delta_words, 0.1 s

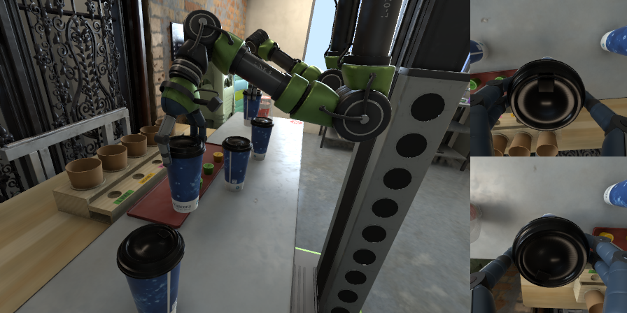R 98 220 1137, 0 100 1, -14 1 -99, 83, tips 0 -49 145, 12 50 146, -12 51 146. L -98 223 475, 0 100 0, -44 0 -90, 82, tips 0 49 145, 12 -51 146, -12 -50 146. Base. Camera 438, 3 43 90, 100 -7 0

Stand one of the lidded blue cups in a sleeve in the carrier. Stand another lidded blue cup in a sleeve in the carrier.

R left 69 up 14 near 27 tipnear 1 ccw 9 close 15t500524497i500481499m500480499 L left 49 up 15 away 44 cw 8 close 15t500476497i500520499m500520499 B500500500
